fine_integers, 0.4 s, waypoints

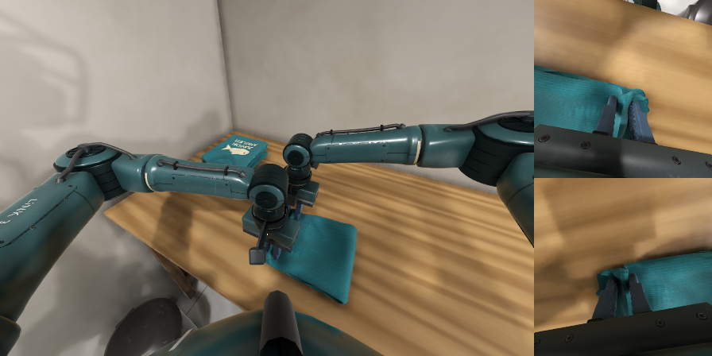R 457 -52 800, -1 -2 -100, -41 -91 2, 19. L 337 6 800, -1 -3 -100, 42 91 -3, 20. Base. Head 3 39. Camera 114 5 1208, 78 4 -63, 5 -100 0
45731,-5250,80030,30509,-6626,-88,1928,33675,647,80029,6714,30682,-458,1987,0,0,0,517,6823

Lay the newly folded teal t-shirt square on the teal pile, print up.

45459,-5844,79646,30411,-6673,-181,503,33393,109,79637,6715,30711,-459,641,0,11,2,545,6839
